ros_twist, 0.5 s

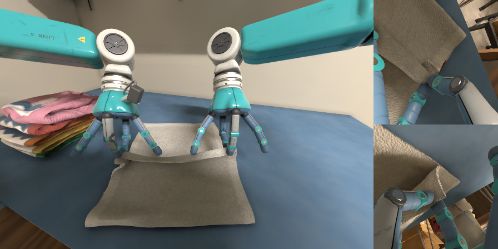R 373 -62 68, -56 -8 -82, -82 -10 57, 0, tips 0 -13 121, 76 0 121, 0 0 123, -76 0 122. L 340 171 65, -57 -8 -82, -81 -10 57, 0, tips 0 -3 120, 84 0 118, 0 -14 121, -84 0 118. Base. Head 6 31. Camera 166 9 253, 85 9 -52, 10 -99 0

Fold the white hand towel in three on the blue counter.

right_twist: {linear: {x: 0.021, y: 0.003, z: -0.039}, angular: {x: 0.00, y: 0.00, z: 0.00}}
right_gripper: {position: 0.000}
right_thumb: {thumb_x: 0.000, thumb_y: 0.000, thumb_z: 0.000}
right_index: {index_x: 0.000, index_y: 0.000, index_z: 0.000}
right_middle: {middle_x: 0.000, middle_y: 0.000, middle_z: 0.000}
right_ring: {ring_x: 0.000, ring_y: 0.000, ring_z: 0.000}
left_twist: {linear: {x: 0.021, y: 0.004, z: -0.039}, angular: {x: 0.00, y: 0.02, z: -0.02}}
left_gripper: {position: 0.000}
left_thumb: {thumb_x: 0.000, thumb_y: 0.000, thumb_z: 0.000}
left_index: {index_x: 0.000, index_y: 0.000, index_z: 0.000}
left_middle: {middle_x: 0.000, middle_y: 0.000, middle_z: 0.000}
left_ring: {ring_x: 0.000, ring_y: 0.000, ring_z: 0.000}
cmd_vel: {linear: {x: 0.000, y: 0.000}, angular: {z: 0.000}}
head: {pan: 0.00, tilt: 0.00}
